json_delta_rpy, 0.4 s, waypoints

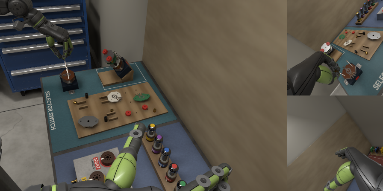R 447 -292 437, 82 55 -14, 57 -82 6, 96, tips 15 -12 123, 21 106 124, 4 106 125, -13 107 122, -28 104 102. L 357 410 136, 5 -4 -100, -94 34 -6, 2, tips 15 -38 124, 24 -53 125, 6 -57 125, -10 -43 55, -22 -42 51. Base. Camera 328 -418 684, 32 65 -69, 92 -37 9

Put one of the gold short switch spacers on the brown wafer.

{"right": {"position": {"x": 0.0, "y": 0.1, "z": 0.0}}, "left": {"position": {"x": 3.9, "y": 1.6, "z": -5.0}, "grip": 0.00, "thumb": {"thumb_x": 0.9, "thumb_y": -9.8, "thumb_z": -3.2}, "index": {"index_x": -1.2, "index_y": 4.1, "index_z": -1.5}, "middle": {"middle_x": -0.2, "middle_y": 6.8, "middle_z": -3.0}, "ring": {"ring_x": -0.2, "ring_y": -0.4, "ring_z": -0.2}, "little": {"little_x": 0.4, "little_y": 0.1, "little_z": 0.0}}}
